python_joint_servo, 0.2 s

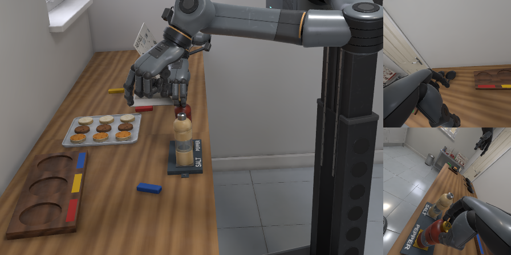R joints 48 73 -84 130 45 -31 19, 427 -99 1031, 0 -1 -100, 44 90 -1, 28, tips 17 25 123, 26 69 125, 6 69 125, -13 41 63. L joints 25 77 -25 117 51 -69 72, 600 337 1221, 7 -19 -98, -91 -42 1, 46, tips 17 -4 124, 27 -88 125, 6 -44 75, -13 -40 66. Torso joints 869. Base. Camera 751 1391 1610, -21 -89 -41, -97 25 -6
right.servo_j([0.838, 1.280, -1.473, 2.264, 0.794, -0.533, 0.325])
right.gripper.move(0.028)
right.move_thumb(0.017, 0.025, 0.123)
right.move_index(0.026, 0.069, 0.125)
right.move_middle(0.006, 0.069, 0.125)
right.move_ring(-0.013, 0.041, 0.063)
left.servo_j([0.435, 1.346, -0.438, 2.039, 0.893, -1.207, 1.261])
left.gripper.move(0.046)
left.move_thumb(0.017, -0.004, 0.124)
left.move_index(0.027, -0.088, 0.125)
left.move_middle(0.006, -0.044, 0.075)
left.move_ring(-0.013, -0.040, 0.066)
torso.move(0.869)
base.move(0.000, 0.000, 0.000)

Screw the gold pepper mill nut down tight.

right.servo_j([1.089, 1.267, -1.622, 2.209, 1.337, -0.469, -0.258])
right.move_ring(-0.013, 0.040, 0.066)
left.servo_j([0.435, 1.347, -0.437, 2.039, 0.895, -1.207, 1.260])
left.move_thumb(0.017, -0.003, 0.124)
left.move_ring(-0.013, -0.040, 0.067)
